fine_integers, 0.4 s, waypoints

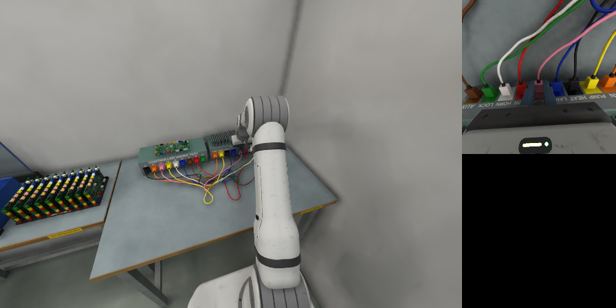R 701 -145 49, 23 0 -97, 3 100 1, 17. Base. Camera 3 125 644, 74 -23 -63, -30 -96 0
70122,-14531,4905,402,29093,33,1662,0,0,0

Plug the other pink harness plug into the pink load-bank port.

70122,-14531,4905,386,28964,44,0,17,0,0
